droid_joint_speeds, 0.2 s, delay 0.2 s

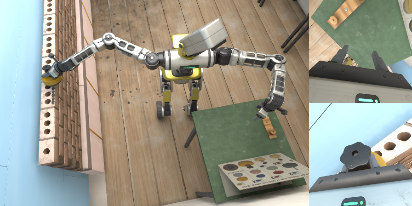R joints 76 124 -84 68 -133 40 83, 50 -918 263, 0 -91 -42, -93 16 -34, 37. L joints 108 75 -94 101 -83 102 -106, 401 399 200, -1 0 -100, 74 -67 -1, 72. Torso joints 416. Base. Camera 783 -216 1401, -39 -1 -92, 6 100 -3

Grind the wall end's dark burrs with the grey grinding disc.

[-0.07, -0.49, 0.10, -0.96, 0.44, -0.28, -0.60, 0.75, 0.00, 0.02, 0.00, 0.01, 0.00, 0.00, -0.01, 0.34, 0.000, 0.000, 0.002, 0.00]
